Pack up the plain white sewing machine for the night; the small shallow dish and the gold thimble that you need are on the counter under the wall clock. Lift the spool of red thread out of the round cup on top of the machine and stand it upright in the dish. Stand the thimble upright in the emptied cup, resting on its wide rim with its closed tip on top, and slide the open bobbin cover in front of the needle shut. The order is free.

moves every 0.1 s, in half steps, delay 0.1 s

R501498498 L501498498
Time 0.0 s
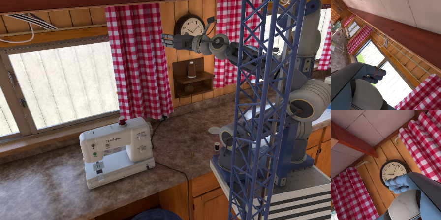C525 R607560568401491491496459591081t513490603i518589604m503590605r489590602e637540480 L507523484471488595596501530081t513510603i518411604m503411605r489410602e599566397

hold
Li501500500r500509501
Lm501500500r500536496
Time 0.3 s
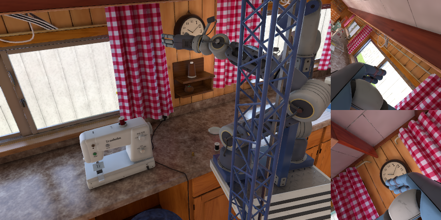C525 R607560568401491491496459591081t513490603i518589604m503590605r489590602e637540480 L507522484471488595596501530081t513510603i518411604m503411605r489410602e599566397

Li502500500m502500500r502553473
Lr502543457
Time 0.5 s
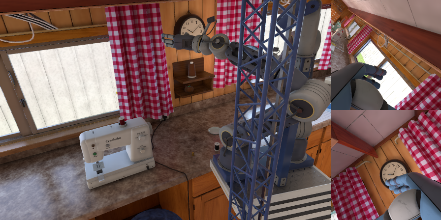C525 R607560568401491491496459591081t513490603i518589604m503590605r489590602e637540480 L507522484471488595596501530081t513510603i519411604m504411605r489448595e599566397

Lr502519463
hold
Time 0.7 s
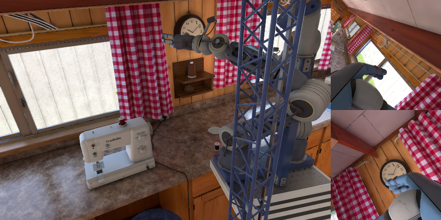C525 R607560568401491491496459591081t513490603i518589604m503590605r489590602e637540480 L507522484471488595596501530081t513510603i520411604m505411605r491466569e599566397

Lr500501494
Lr500499496
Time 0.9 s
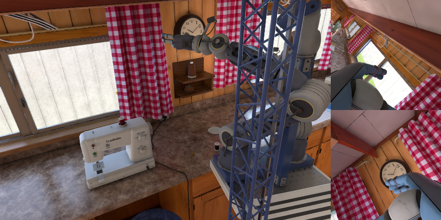C525 R607560568401491491496459591081t513490603i518589604m503590605r489590602e637540480 L507522484471488595596501530081t513511603i520411604m505411605r491467559e599566397

hold
Le510498507
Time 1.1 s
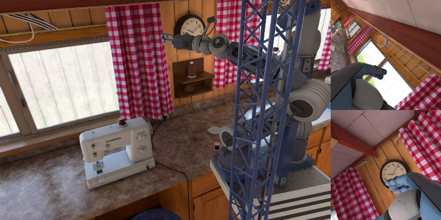C525 R607560568401491491496459591081t513490603i518589604m503590605r489590602e637540480 L507522484471488595596501530081t513511603i520411604m505411605r491467557e599566397

Le515496513
L497504497t500495501i500508501m500505500
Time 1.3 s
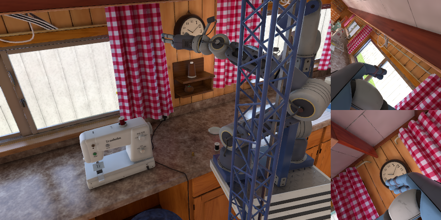C525 R607560568401491491496459591081t513490603i518589604m503590605r489590602e637540480 L507522484471488595596501530081t513511603i520411604m505411605r491466556e599566398

L487516500498500501500
L472532502493502504500t500495501i500506500m500505500
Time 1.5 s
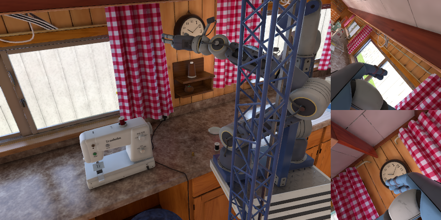C525 R607560568401491491496459591081t513490603i518589604m503590605r489590602e637540480 L507523484471488595596501529080t513508604i520416605m505413605r491466556e601566399

L457552504488504507500t500494500i500505500m500505500
L445568502485504508500t500494500i500505500m500505500
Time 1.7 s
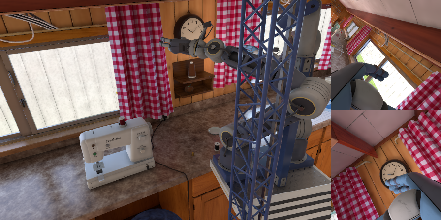C525 R607560568401491491496459591081t513490603i518589604m503590605r489590602e637540480 L503528484472491596596504528074t513505604i520420605m505416605r491466556e599565399

L437578502483502509500t500495500i500505500m500505500
L434582503480502511500t500495500i500505500m500505500
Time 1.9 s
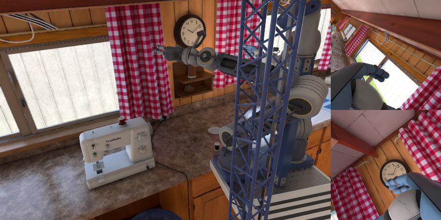C525 R607560568401491491496459591081t513490603i518589604m503590605r489590602e637540480 L496536485474496596596509527066t513501604i520423605m505420605r491466556e597564399

L434582503477500514500t500495500i500505500m500505500
L433582501475498515500t500495500i500505500m500505500
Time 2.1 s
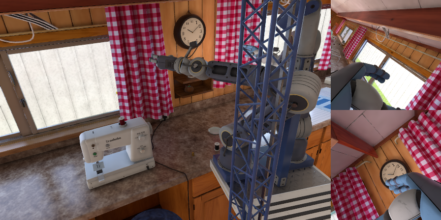C525 R607560568401491491496459591081t513490603i518589604m503590605r489590602e637540480 L489546486474503597596516525061t513498604i520426605m505423605r491466556e593561401

L434582497472498517500t500495500i500505500m500505500
L435582495470498516500t500495500i500505500m500505500e456452564
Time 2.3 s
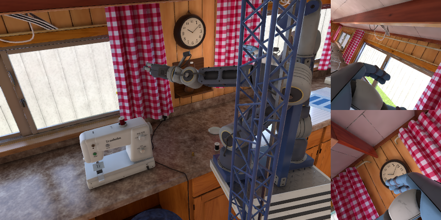C525 R607560568401491491496459591081t513490603i518589604m503590605r489590602e637540480 L481555486473512596594524524055t513495604i520430605m505426605r491466556e590556406

L435580493468498516500t500495500i500505500m500505500e449452573
L438578492468500516500t500495500i500505500m500505500e440456574
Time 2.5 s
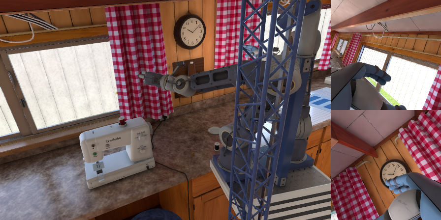C525 R607560568401491491496459591081t513490603i518589604m503590605r489590602e637540480 L474565485472521593592532521049t513492604i520433605m505429605r491466556e585551413

L440578491468500518500t500495500i500505500m500505500e433456591
L443574489468500516500t500496500i500505500m500505500e433462607
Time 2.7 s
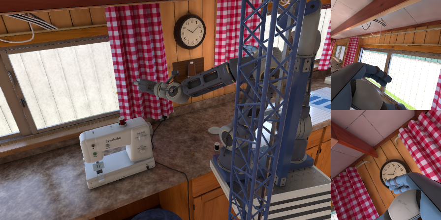C525 R607560568401491491496459591081t513490603i518589604m503590605r489590602e637540480 L465577484470533589589543514041t513488604i520437605m505433605r491466556e574543427

L451562490472500510500t500496500i500505500m500505500e435472608
L459554490476500510500t500496500i500505500m500505500
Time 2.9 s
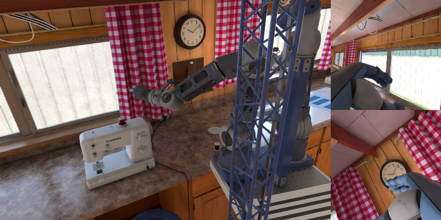C525 R607560568401491491496459591081t513490603i518589604m503590605r489590602e637540480 L460584483468542585587548509036t513486604i520440605m505436605r491466556e567540439

L462550489476502510500t500496500i500505500m500505500
L462552489475504507500t500496500i500505500m500505500e418512651
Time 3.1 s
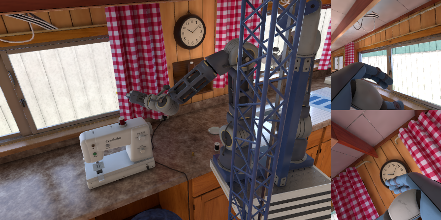C525 R607560568401491491496459591081t513490603i518589604m503590605r489590602e637539480 L456589482467546582586551506031t513484604i520442605m505438605r491466556e563539446

L462554489475504505500t500496500i500505500m500505500e413526616
L457562483475504507500t500496500i500505500m500505500
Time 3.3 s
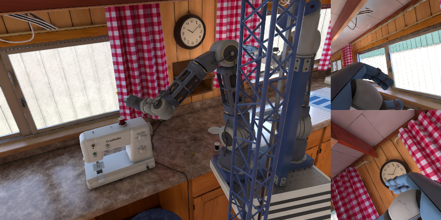C525 R607560568401491491496459591081t513490603i518589604m503590605r489590602e637540480 L452595481467554578585553499026t513482604i520445605m505441605r491466556e554540463

L450572479471504508500t500495500i500505500m500505500
L445582473467506507500t500495500i500505500m500505500
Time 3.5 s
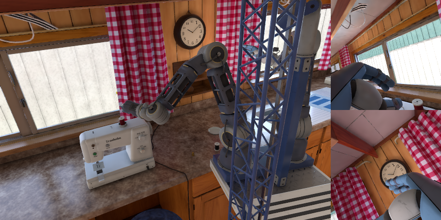C525 R607560568401491491496459591081t513490603i518589604m503590605r489590602e637540480 L447602479467561572583555492021t513480605i520448605m505445605r491466556e543544473

L446584471467510505500t500495500i500505500m500505500
L447586468470510504500t500495500i500506500m500505500e400568529
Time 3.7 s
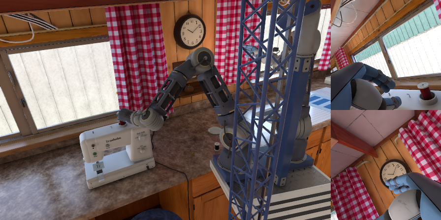C525 R607560568401491491496459591081t513490603i518589604m503590605r489590602e637540480 L441612476468569565582555482014t513477605i520451606m505448605r491466556e531550480

L448586464470510504500t500495500i500506500m500505500e406572520
L447584461470512504500t500495500m500505500e414572508
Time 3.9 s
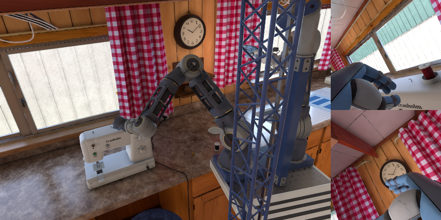C525 R607560568401491491496459591081t513490603i518589604m503590605r489590602e637540480 L435622472470576558580553472008t513474605i520455606m505451605r491466556e520557483

R501498496 L447582459470512504500t500495500m500505500e423570500
L449582454472510504500t499495500m500505500e429572493
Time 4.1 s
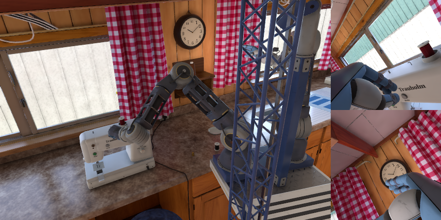C525 R607560568401492491496459591081t513490603i518589604m503590605r489590602e637540480 L429632468471582550578550462003t513471605i520457606m505454606r491466556e510566483

L450582452475508505500t499495500e432574484
L451582448479508508500t500495500e437574475
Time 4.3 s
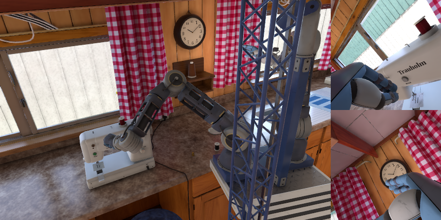C525 R607560568401492491496459591081t513490603i518589604m503590605r489590602e637540480 L423641462472586542576547454000t513468605i520458606m505457606r491466556e502574483

L451580446481510509500t501495499i499503499m500503499r500500499e441576468
L455580449481510507500t501491497i499505498m500505498r500500498e446578465
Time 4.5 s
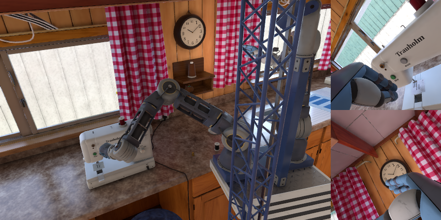C525 R607560568401492491496459591081t513490603i518589604m503590605r489590602e637540480 L418651457471589536572545448000t513466605i520458606m505457606r491466556e495582480

L457586454481508507500t501494497i499504498m500504498r500500497e453580469
L464588466481508509500t500498499i500501499m500501499
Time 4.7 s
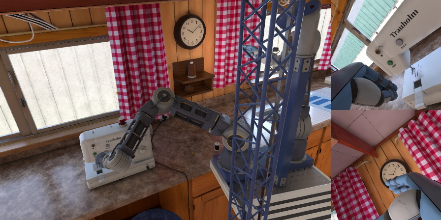C525 R607560568401492491496459591081t513490603i518589604m503590605r489590602e637540480 L412660451470590531569543442000t513465605i520459605m505459605r491466554e489591476

L475586484483508509500t500496499i499502500m500502499r500500498
L486572498486508506500
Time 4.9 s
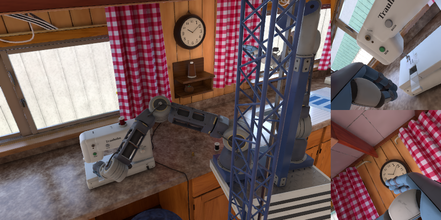C525 R607560568401492491496459591081t513490603i518589604m503590605r489590602e637540480 L409670448468591525566540436000t513465604i520458605m505459605r491466553e484599473

L493550504491504503500r500499499
L497528503495502503500t500496499m499502499
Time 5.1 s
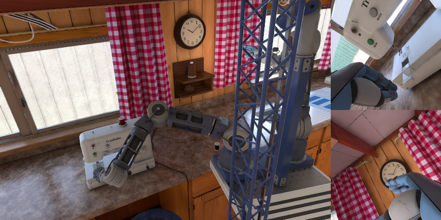C525 R606560568401492491496459591081t513490603i518589604m503590605r489590602e637540480 L407678448467592521563538433000t513465605i520458605m506459605r491466552e482605472

Lt500497499i500502499
hold
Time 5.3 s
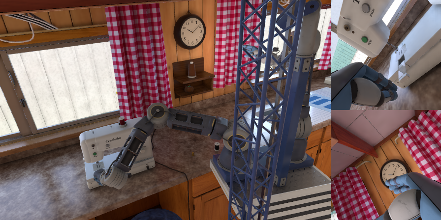C525 R606560568401492491496459591081t513490603i518589604m503590605r489590602e637540480 L407680449466592520562538432000t513465605i520458605m505458605r491465552e482608472

hold
L502498499t500496499m500502499
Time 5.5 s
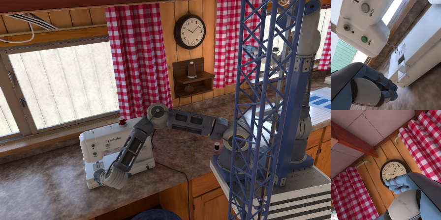C525 R606560568401491491496459591081t513490603i518589604m503590605r489590602e637540480 L407680449466592520562538432000t513465605i520458605m505459605r491465552e482608472

hold
L503496497
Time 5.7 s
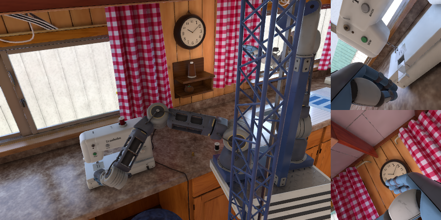C525 R607560568401491491496459591081t513490603i518589604m503590605r489590602e637540480 L407680449466592520562538432000t513465605i520458605m505459605r491465552e482608473

L503496497
hold
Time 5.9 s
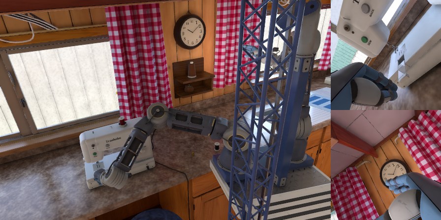C525 R607560568401491491496459591081t513490603i518589604m503590605r489590602e637540480 L407680449466592520562538432000t513465605i520458605m505459605r491465552e482608473

hold
hold
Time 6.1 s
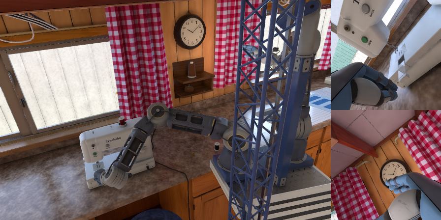C525 R607560568401491491496459591081t513490603i518589604m503590605r489590602e637540480 L407680449466592520562538432000t513465605i520458605m505459605r491465552e482607473

hold
hold
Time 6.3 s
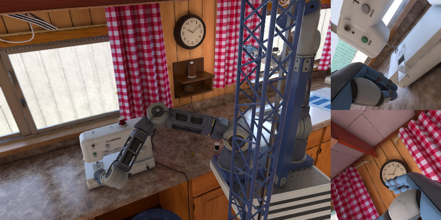C525 R607560568401491491496459591081t513490603i518589604m503590605r489590602e637540480 L407680449466592520562538432000t513465605i520458605m505459605r491465552e482607473

hold
hold
